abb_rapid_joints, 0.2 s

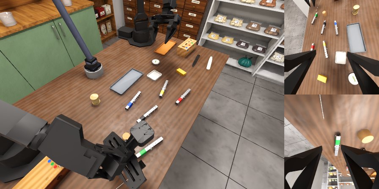R joints 11 10 112 31 45 -75, 461 -319 76, 21 41 -88, -91 42 -2, 40. L joints 39 -7 108 29 53 100, 328 147 214, 11 -59 -80, -94 20 -27, 66. Camera 534 -427 539, -30 58 -76, 89 46 0
T_ROB_R: MoveAbsJ [10.5,9.6,112.1,31.4,44.9,-74.9], vmax, fine, tool0;
T_ROB_R: g_MoveTo 40.0;
T_ROB_L: MoveAbsJ [39.3,-6.8,107.6,29.4,53.2,99.9], vmax, fine, tool0;
T_ROB_L: g_MoveTo 66.0;

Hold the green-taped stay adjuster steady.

T_ROB_R: MoveAbsJ [10.5,10.2,111.9,31.7,44.5,-74.9], vmax, fine, tool0;
